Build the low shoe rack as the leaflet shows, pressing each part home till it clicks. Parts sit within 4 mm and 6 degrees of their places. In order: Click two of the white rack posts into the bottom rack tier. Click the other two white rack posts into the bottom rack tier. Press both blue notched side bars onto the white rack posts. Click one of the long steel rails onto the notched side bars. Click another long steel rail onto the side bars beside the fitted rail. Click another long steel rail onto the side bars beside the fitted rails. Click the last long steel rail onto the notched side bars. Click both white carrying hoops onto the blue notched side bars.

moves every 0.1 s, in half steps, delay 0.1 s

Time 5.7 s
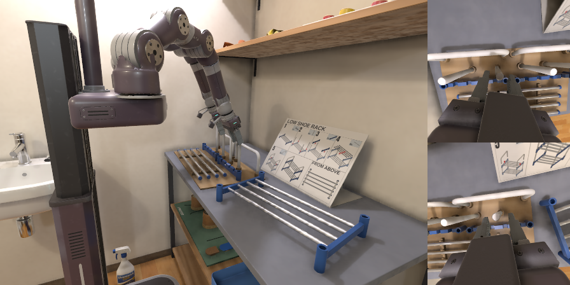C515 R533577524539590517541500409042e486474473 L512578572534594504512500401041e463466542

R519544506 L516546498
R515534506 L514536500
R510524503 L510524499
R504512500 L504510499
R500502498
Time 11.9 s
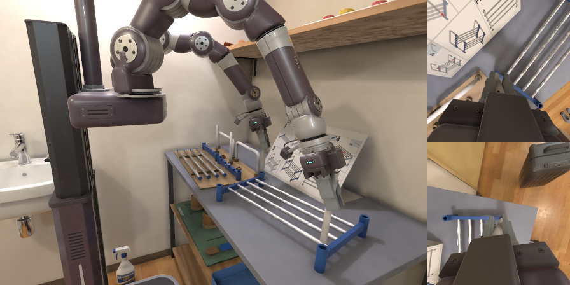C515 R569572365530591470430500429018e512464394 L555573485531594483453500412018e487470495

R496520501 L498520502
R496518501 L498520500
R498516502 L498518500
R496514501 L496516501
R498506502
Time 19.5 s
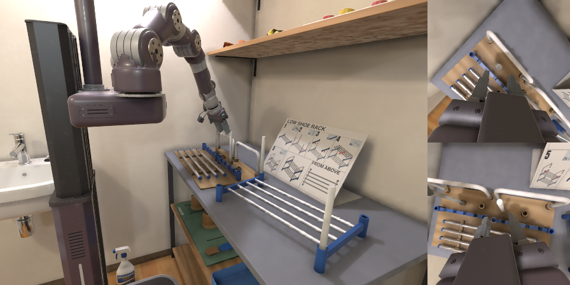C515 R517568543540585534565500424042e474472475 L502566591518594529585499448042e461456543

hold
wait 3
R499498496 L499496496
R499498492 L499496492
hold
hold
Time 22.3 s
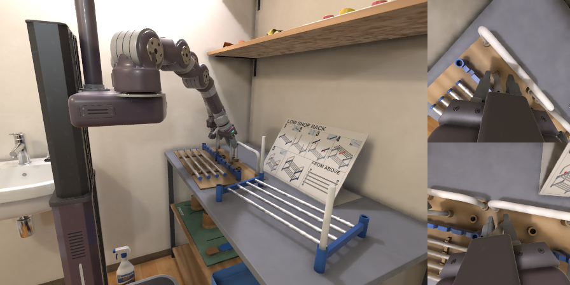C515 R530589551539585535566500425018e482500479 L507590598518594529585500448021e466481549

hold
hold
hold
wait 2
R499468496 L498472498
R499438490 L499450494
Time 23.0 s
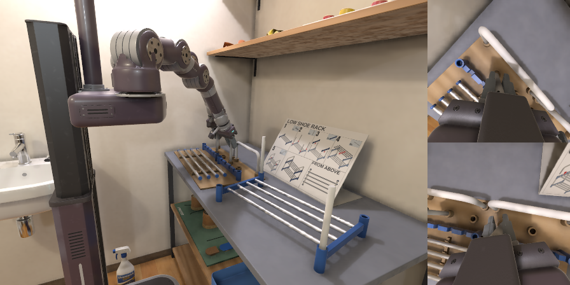C515 R530589551539585534566500425018e482500479 L507590598518594529585500448018e466482549

R502424464498506500500 L497440475500500502500
R506432432496512501500 L496444453498498504500
R511440409496516503500 L499454431497496506500
R513448399493518505500 L498466415497494506500
R515450395494518503500 L497474409497494506500
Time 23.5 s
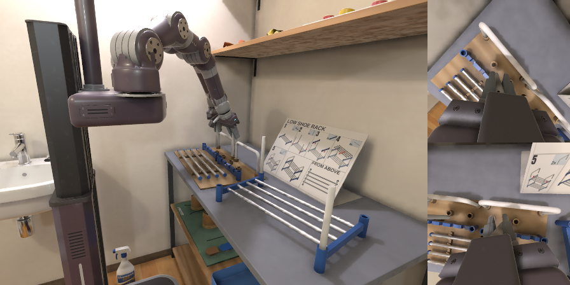C515 R532573537541586530559500420017e483478475 L507577587515595529586502449018e466468543

R513450395494518503500 L498476407495496505500
R513452395494518503500 L498476407495496505500
R515452395494520503500 L496476407497494506500
R519454394494520503500 L496480407497494506500
R523460394494520503500 L498482407497494506500
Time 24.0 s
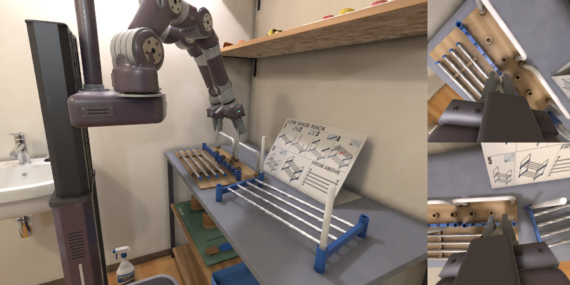C515 R535560510542589519545498411017e484458462 L506571564509596527588505453018e467458529

R533468395496522503500 L498486405
R543476397496522501500 L499488407500496504500
R553488400496522501500 L498492407501494504500
R560496405498524502500 L498496405502494502500
R568502408500524500500 L500498405502494500500
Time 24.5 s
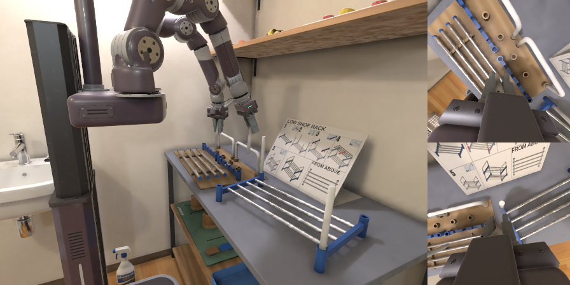C515 R546554483542591508528496404017e488449449 L506568539504596528590508458018e467454513

R571506412500522498500 L499498407502494500500
R573510414498522498500 L499498407502496500500
R573512416498524500500 L498500407502496502500
R573512416500524498500 L497500409502494500500
R573510416500522498500 L497500409500494500500
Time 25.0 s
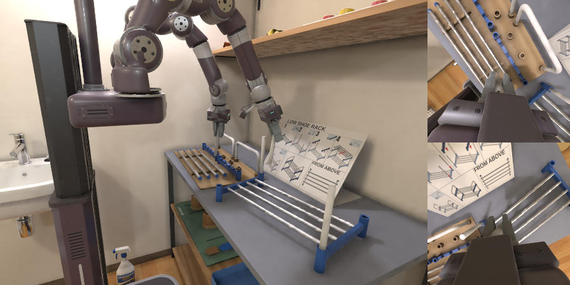C515 R565558459542591499507496400017e500451440 L506567515502595531592510462018e467453497

R573510416500522496500 L498498407500494498500
R573510416500522496500 L498498407500494498500
R573510416500522496500 L499500407500494498500
R573510416499522494500 L499500407500496496500
R575510417499524492500 L499500407501496494500
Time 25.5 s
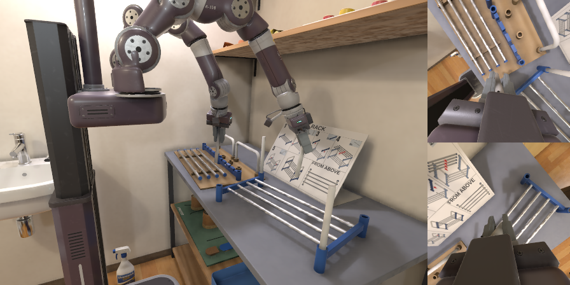C515 R584561437542590491487497401017e512458430 L506567491502594533594509468018e467455482

R575510417499524492500 L498498407499494494500
R573508416501522492500 L499500407499494494500
R573508416501522492500 L499500409499494494500
R573510416499522490500 L499500411499494494500
R570510420499522490500e539556465 L499500415499496494500e497512473
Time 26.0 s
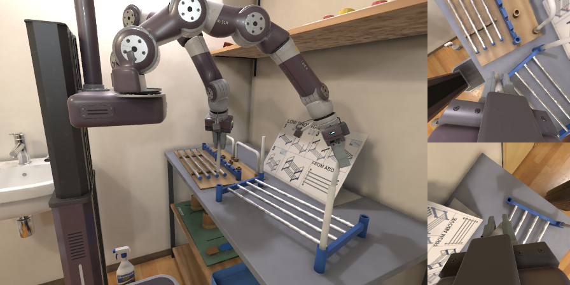C515 R603565414544588483466499406017e522469420 L506567466506594535596504472018e465458468

R563510429499518492500 L499504429499496494500e497518457
R552512442499516494500 L497512447e506516467
R531518464499510494500e512546487 L498518471498498498500e505520478
R514520486 L497518490
R502512498e498532498 Le502508496
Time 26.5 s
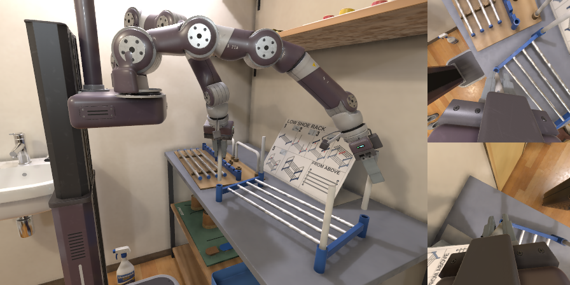C515 R616570399546585476454500411017e530484413 L507570452509594534597500475018e464463458

R498502502
L498498502
hold
hold
L498498500
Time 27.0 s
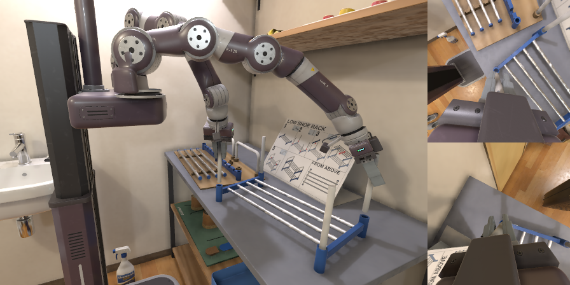C515 R617572399547585476454500411017e529488412 L507571452509594534597500475018e465464458

hold
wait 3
R496496501 L498498504
R496496503 L495500505
R495496505
hold
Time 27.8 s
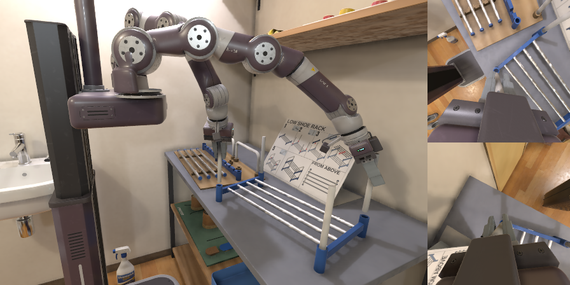C515 R617572399547585476454500411017e529487412 L506572453509594534597500475018e465464458

hold
hold
R499504496 L499502510
R499512492 L500508518
R499516494 L500514516
R498518500 L499518508
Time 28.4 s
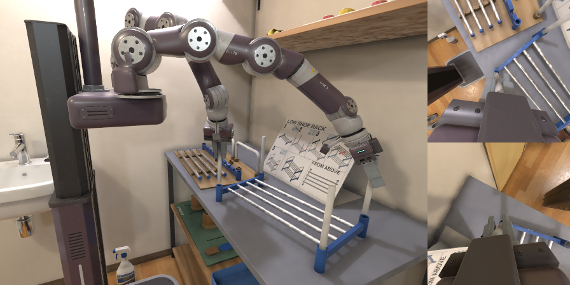C515 R617573398546585476454500411017e529489412 L507573454509594534597500475018e465464459

R498518502 L498520502
R496518501 L496520500
R496516501 L498518502
R496514501 L498514502
L498508502
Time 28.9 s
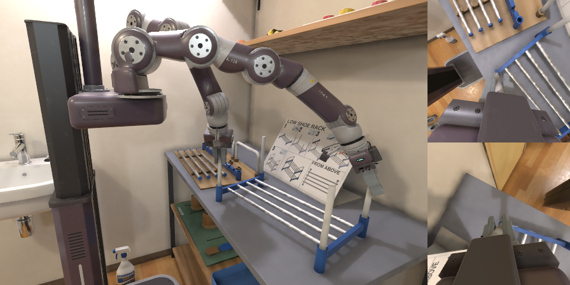C515 R617579398547585476454500411017e529495412 L507578455509594534597500475018e467468458

hold
hold
hold
R496514500 L496512500
R496530500 L498526500
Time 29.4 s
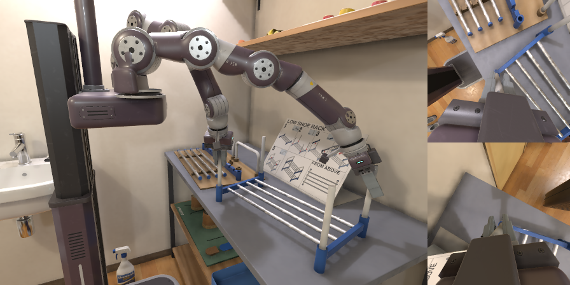C515 R617580398547585476454500411017e529497412 L507580455509594534597500475018e467469458

R494540501 L498526502
R492548501 L498528502
R492550497 L500530502
R494544497 L500526504
R494530497 L500512504
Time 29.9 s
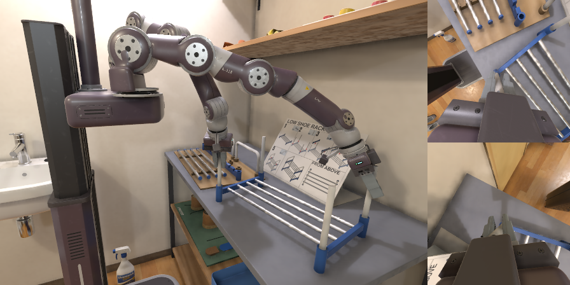C515 R618580398548584476454501411018e529503412 L507581455509594533597500475018e468472458

R492512497 L500498504
R492500497 L500488504
R492492499 L498482502
R492490499 L496484500
hold
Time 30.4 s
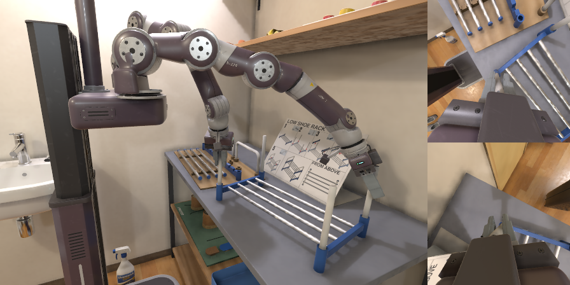C515 R618580398547585476454501411017e529497412 L507580455508594534597501475018e467470458

hold
hold
hold
hold
R494488501
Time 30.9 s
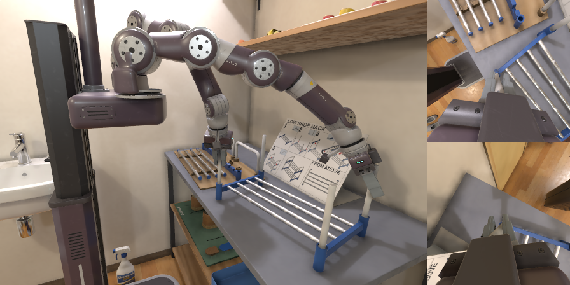C515 R617580398547585476454501411017e529496412 L507579455508594534597501475018e467469458

R494480501 L498496502
R494482501
hold
hold
hold
hold
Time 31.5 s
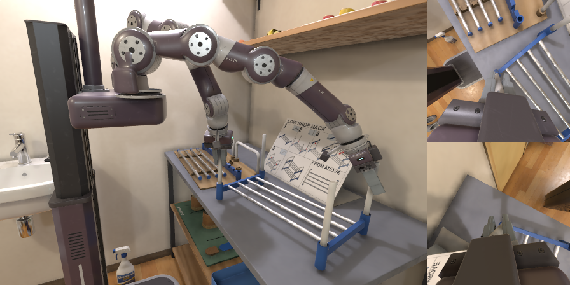C515 R618578398548584476454500411017e529494412 L507579455509594534597500475018e467469459

hold
R492504501 L496506501
R492514501 L496514501
R494516501 L496514501
R494512501502500502530 L498508500500500500530
L498506500
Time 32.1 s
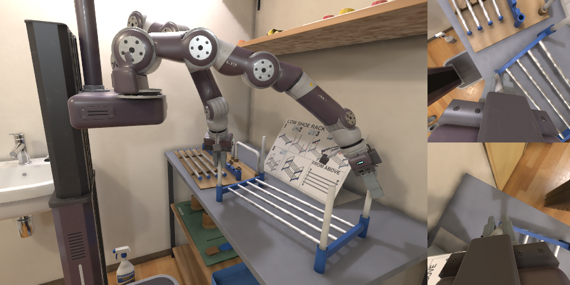C515 R617580398547585476454500411017e529498412 L507581455508594534597500475018e467471458

hold
hold
hold
hold
R481478508 L495480493
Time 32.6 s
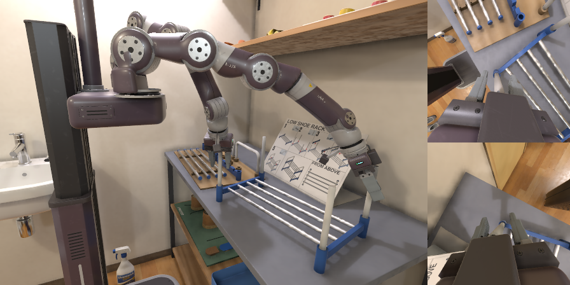C515 R617581398547585476454501411047e529498412 L507581455509594534597500475048e467471458

R466450514 L492452483
R457426521 L489430476
R446422526500500502500 L485424476
R441424533500494504500 L483420478
R438438543499486508500 L482422482500500500495
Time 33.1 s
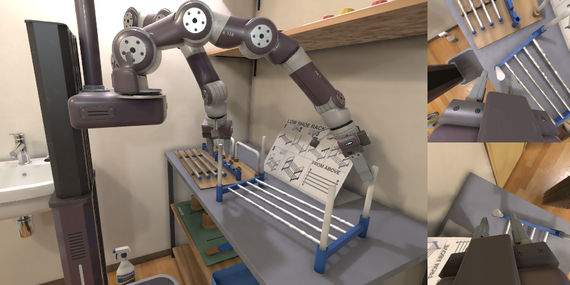C515 R609566403547585477455501411047e526477414 L505567450509594534597500475048e463462457

R439462551499476512500 L468424496498496500500
R440484559500468516497 L456428517498492500493
R440496561500464516500 L452442546496490501500
R442500561500462516500 L459462573496488501500
R442500561500464516500 L474480592496486501500
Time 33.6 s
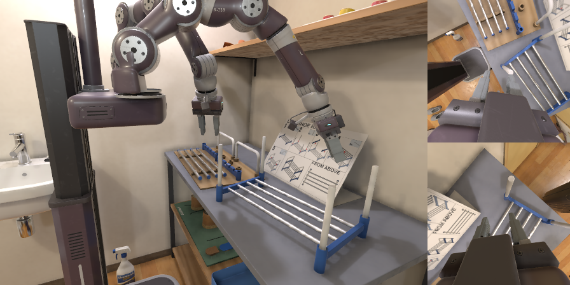C515 R594559417542590488479496402044e520460419 L496549454508595531598499480039e454445463

R440502561500464516500 L488494599496486500500
R442502561500462516500 L491500602496486500500
R442500559500462516497 L491500602496486500500
R440500559500464516500 L491498602496488500500
R438500561500462514500 L491500604496488500500
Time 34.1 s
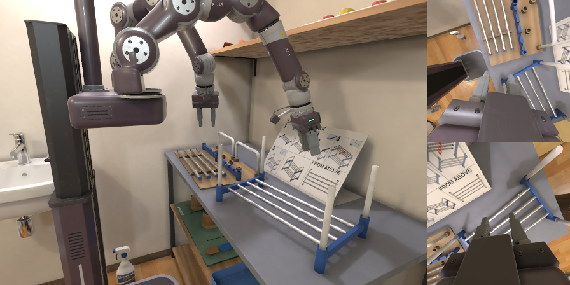C515 R580560433531595500513495401044e517453424 L493548480504596527600498493039e451437478

R438498563500462512500 L491500604496486500500
R440498563502462512500 L491500602496486500497
R440500563502462512496 L491500602496488500500
R438500563503460510500 L493498602498488500500
R438498563503460508500 L493498602498488500500
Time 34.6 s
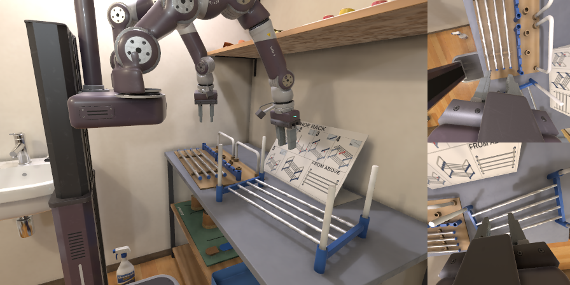C515 R565560450519598509546499411040e514449430 L491548507501597522600498504036e450435493

R438500563503460508500 L493500602496488500500
R438500563503460506500 L493500602496486500500
R438498563503460506497 L493498604498486500500
R438500561503462508500 L491498604498488500500
R438500561503462508500 L493500602496488500500
